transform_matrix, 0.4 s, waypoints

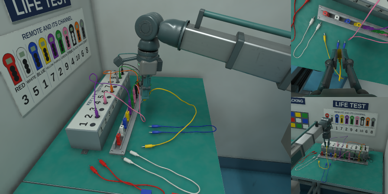R 188 677 186, -2 10 -100, 94 33 2, 11. Base. Camera -385 571 538, 83 15 -53, 16 -99 -4
matrix: -0.327 0.945 -0.017 0.188 0.940 0.327 0.098 0.677 0.098 0.016 -0.995 0.186; gripper: 0.011
base: 0.000 0.000 0.000

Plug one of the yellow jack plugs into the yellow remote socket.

matrix: -0.698 0.627 0.346 0.233 0.563 0.779 -0.276 0.748 -0.442 0.002 -0.897 0.201; gripper: 0.000
